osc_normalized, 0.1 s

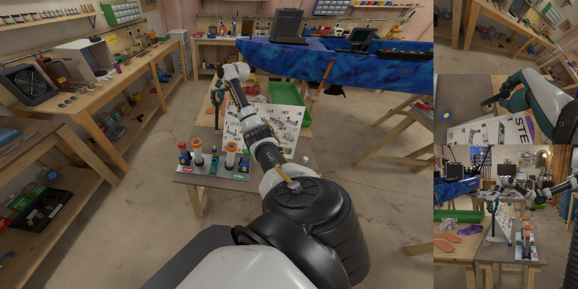R 578 -522 1117, 3 3 -100, 100 4 3, 12, tips 14 33 125, 24 59 126, 6 59 125, -10 43 56, -22 42 51. Base. Head -41 47. Camera 53 -59 1546, 51 -45 -73, -66 -75 0

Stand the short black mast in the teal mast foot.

[-0.080, 0.081, 0.017, -0.016, -0.010, 0.174, 0.99, 0.000, 0.000, 0.000, 0.000, 0.000, 0.000, 0.000, 0.000, 0.000, 0.000, 0.000, 0.000, 0.000, 0.000, 0.000, 0.000, 0.000, 0.000, 0.000, 0.000]
